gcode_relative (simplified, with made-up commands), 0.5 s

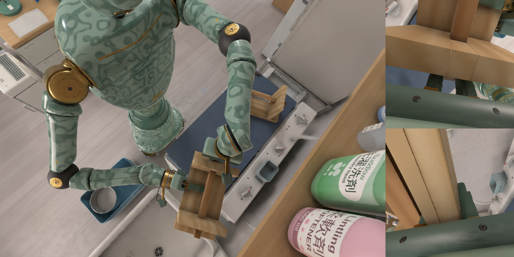R 583 -173 1084, 89 45 0, 0 0 -100, 26. L 538 -79 1153, 6 -11 -99, -89 -45 0, 18. Base. Camera 501 -222 1776, -15 26 -95, 73 68 7

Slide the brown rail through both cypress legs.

T1 G91 G1 X0.0 Y0.0 Z0.0 A0.0 B0.0 C0.0 S15.8
T2 G91 G1 X0.0 Y0.0 Z0.0 A0.0 B0.0 C0.0 S39.7
